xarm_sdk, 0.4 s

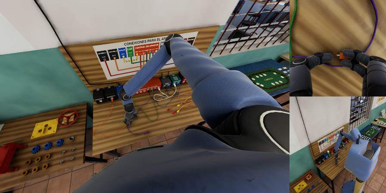R 504 -38 11, -1 1 -100, -54 84 1, 24, tips 0 -25 159, 15 22 159, -15 21 159. Base. Head -20 54. Camera 126 -30 885, 55 -20 -81, -34 -94 0
arm.set_servo_cartesian([504.3, -37.7, 10.9, 179.3, 0.0, -147.6])
arm.set_gripper_position(131)
arm.move_thumb(0.0, -24.5, 159.0)
arm.move_index(15.2, 22.2, 159.5)
arm.move_middle(-15.2, 20.9, 158.9)
base.move(0.0, 0.0, 0.0)
head.move(-20.0, 54.1)

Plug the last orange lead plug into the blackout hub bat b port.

arm.set_servo_cartesian([503.3, -37.9, 10.8, 179.5, -0.1, -147.5])
arm.set_gripper_position(143)
arm.move_thumb(0.0, -24.4, 159.0)
arm.move_index(15.2, 23.6, 159.9)
arm.move_middle(-15.2, 24.2, 161.4)
